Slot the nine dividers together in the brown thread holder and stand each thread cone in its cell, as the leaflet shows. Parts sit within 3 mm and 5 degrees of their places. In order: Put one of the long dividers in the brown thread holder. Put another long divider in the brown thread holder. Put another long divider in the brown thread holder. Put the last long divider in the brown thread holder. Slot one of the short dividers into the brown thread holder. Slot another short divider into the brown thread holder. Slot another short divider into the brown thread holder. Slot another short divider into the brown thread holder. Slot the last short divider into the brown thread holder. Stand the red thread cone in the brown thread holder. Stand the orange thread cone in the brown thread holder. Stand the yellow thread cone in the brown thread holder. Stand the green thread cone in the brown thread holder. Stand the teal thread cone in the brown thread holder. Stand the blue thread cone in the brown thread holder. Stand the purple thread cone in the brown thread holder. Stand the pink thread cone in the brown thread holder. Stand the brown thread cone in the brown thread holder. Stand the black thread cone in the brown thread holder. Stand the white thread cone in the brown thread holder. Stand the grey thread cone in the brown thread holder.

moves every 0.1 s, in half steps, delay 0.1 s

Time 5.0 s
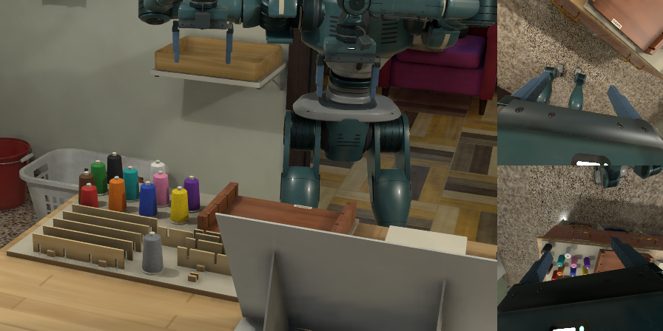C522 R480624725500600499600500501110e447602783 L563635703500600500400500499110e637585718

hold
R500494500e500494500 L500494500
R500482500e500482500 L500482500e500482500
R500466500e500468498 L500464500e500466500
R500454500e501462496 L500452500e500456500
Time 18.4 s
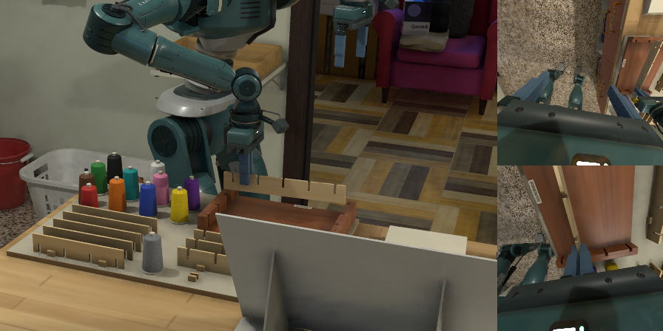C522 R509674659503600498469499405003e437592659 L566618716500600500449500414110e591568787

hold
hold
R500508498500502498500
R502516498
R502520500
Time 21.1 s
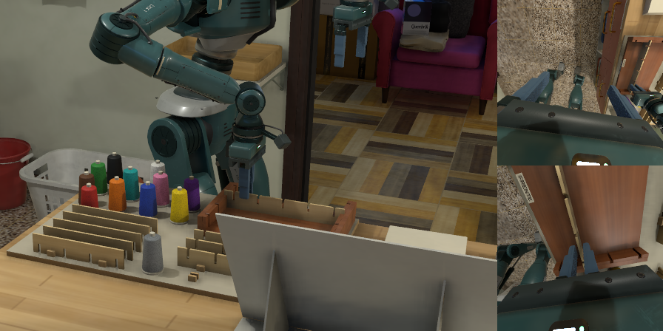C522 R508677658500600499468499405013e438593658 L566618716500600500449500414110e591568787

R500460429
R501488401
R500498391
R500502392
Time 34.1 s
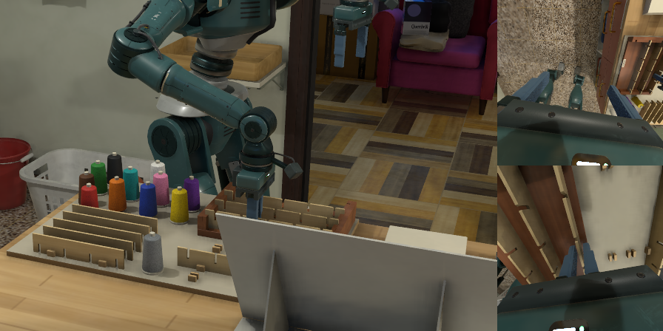C522 R513685628499600499468499405013e449603656 L566618716500600500449500414110e591568787

R500478500
R500456498500500498500
R499430492499500496500
R493416479497500491515
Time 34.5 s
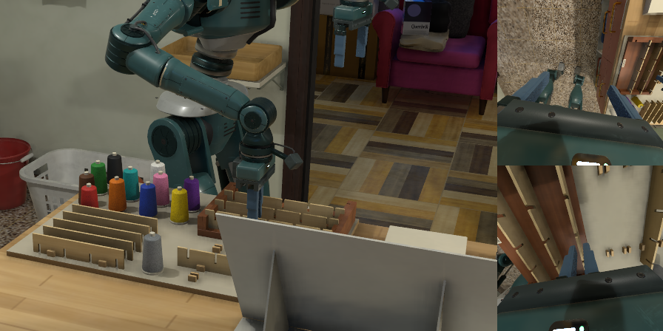C522 R513676627501600498468499405013e446599656 L566618716500600500449500414110e591568787

R483442442498500489500
R471482410498500489500
R467502395498500489500
R467504393496500489500
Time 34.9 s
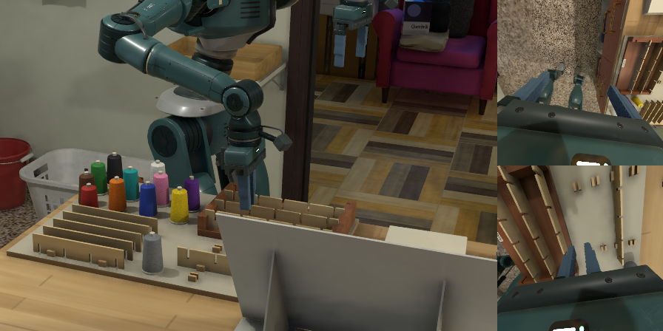C522 R507668610509600497468500405027e444596656 L566618716500600500449499414110e591568787

R470512404495500491500
R474526416495500491500
R483534444497500493500
R492534476497500495500
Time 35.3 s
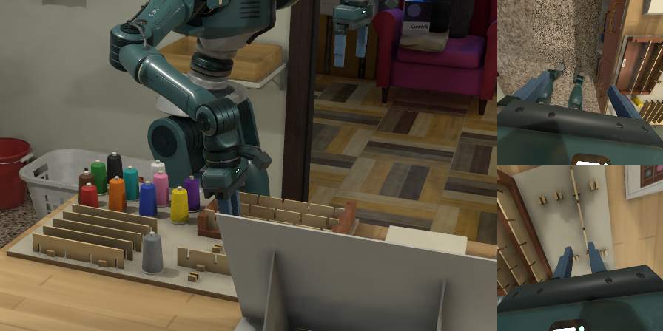C522 R501673593515599495468500405028e450601655 L566618716500600500449499414110e591568787

R499522494
hold
hold
hold
R500512500500500500486
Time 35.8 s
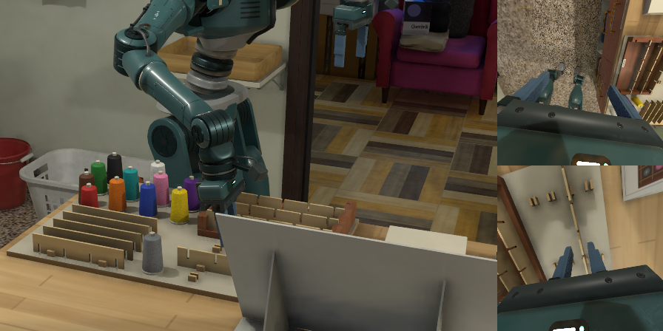C522 R501676592516598494468499405028e451602655 L566618716500600500449499414110e591568787

R500528500
R500544500
R500554500
R500546500
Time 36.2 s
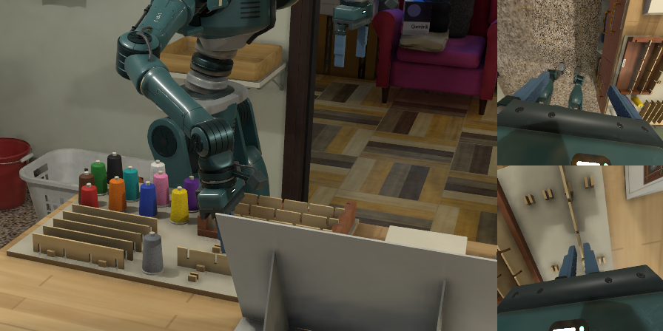C522 R501683592516598494468499405014e454606656 L566618716500600500449499414110e591568787

R500528500
R500512500
hold
hold
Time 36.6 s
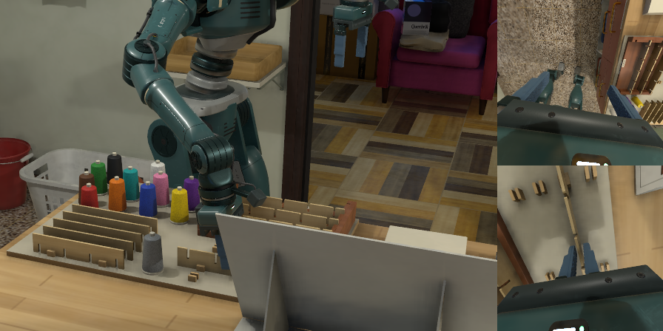C522 R501688592516598494468499405014e455608656 L566618716500600500449499414110e591568787

R500500500500500500486
hold
hold
hold
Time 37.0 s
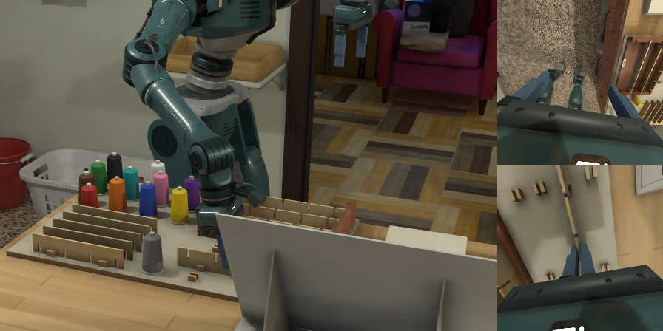C522 R501688592516598494468499405004e455608656 L566618716500600500449499414110e591568787

hold
hold
R500482500
R501462504
R508440524
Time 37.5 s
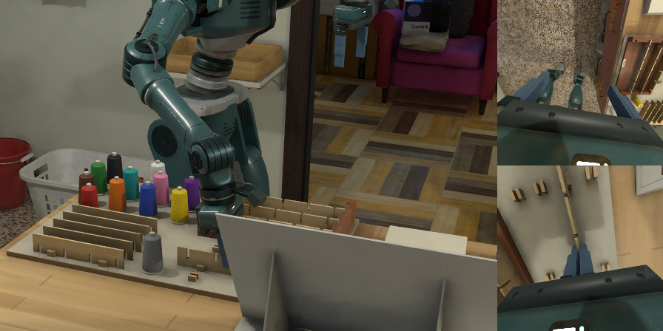C522 R501686592516598494468499405003e453606656 L566618716500600500449500414110e591568787

R514430547
R522438573500500498500
R529456592
R533472603
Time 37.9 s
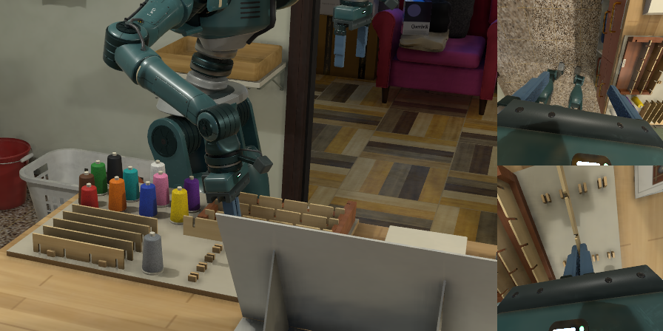C522 R505672604517598493468498405003e442596657 L566618716500600500449500414110e591568787

R535480607500500498500
R535486607
R535490607
R536494608502500498500
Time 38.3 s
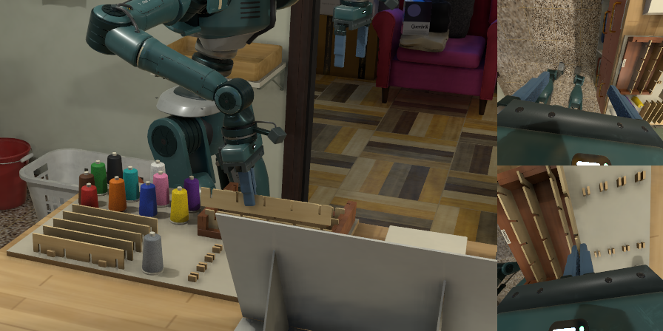C522 R513668627518598492468498405003e437591659 L566618716500600500449500414110e591568787

R536498608500500498500
R535500607500500498500
R535504607500500498500
R534510601500500498500
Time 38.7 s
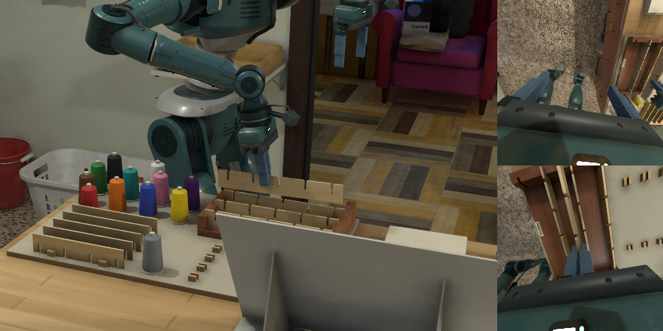C522 R521668650519598492468498405003e439594658 L566618716500600500449500414110e591568787

R529516590
R520522560500500498500e525526494
R511524532
R506516513
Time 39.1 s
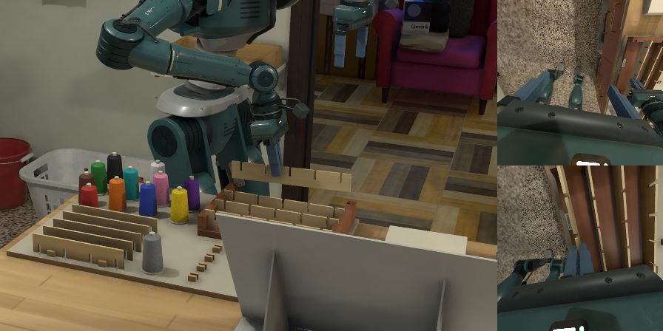C522 R526672666521597491468499405003e444600657 L566618716500600500449500414110e591568787

hold
hold
hold
R500506500
R500514500500498500500
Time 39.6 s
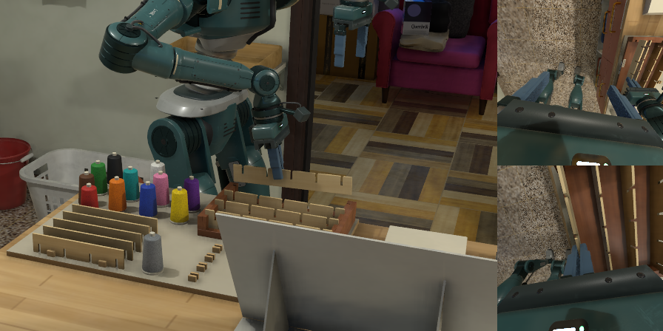C522 R527673667521597492468499405003e445601657 L566618716500600500449499414110e591568787

R500518500
R500516498
R498512500
R496506501
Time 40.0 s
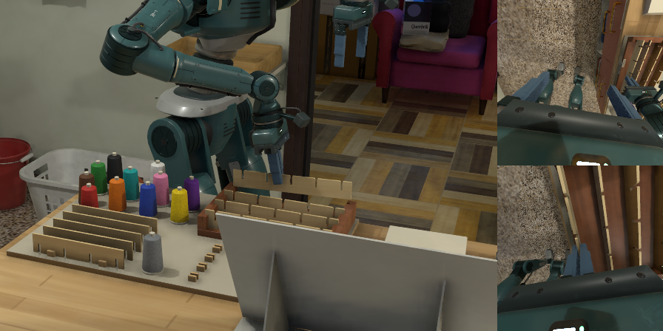C522 R527677667521598492469499405003e445602657 L566618716500600500449499414110e591568787

R496506501501500504500
R500510500501500506500
R502520500501500506500
R500528498
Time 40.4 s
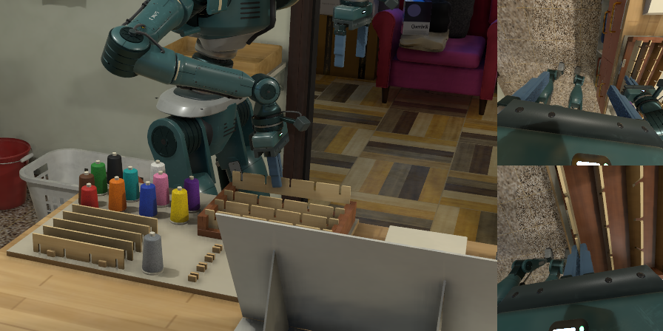C522 R526679667518598493469499405003e447604657 L566618716500600500449499414110e591568787

R500528500
R500522500
R500512500
R500504500
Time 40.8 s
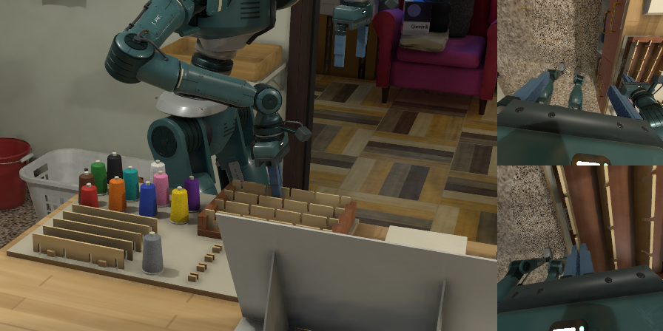C522 R526684667517598493469499405003e448606657 L566618716500600500449499414110e591568787

hold
hold
R500502500500500500510
hold
hold
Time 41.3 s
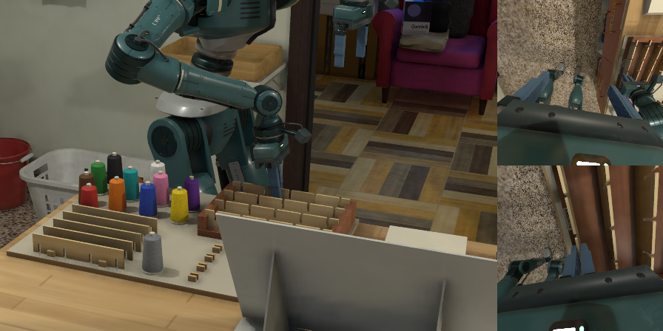C522 R526685667517598493469498405013e448606657 L566618716500600500449500414110e591568787

hold
R500488500
R500468500
R492444497
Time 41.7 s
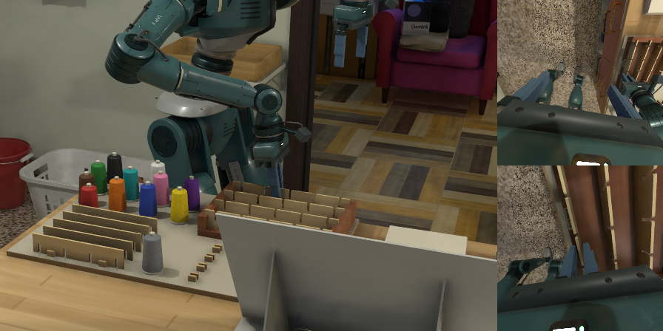C522 R526682667517598493469499405013e447605657 L566618716500600500449500414110e591568787

R481424493502500502500
R454430484502500502515
R422462472501500504500
R398488466503500507500
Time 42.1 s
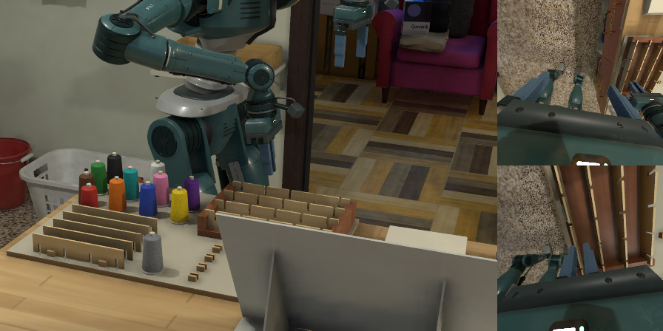C522 R516669664515599493469498405022e437592659 L566618716500600500449499414110e591568787

R393498463503500507500
R393500463503500507500
R395500464503500507500e452426543
R393500462501500506500e460434544
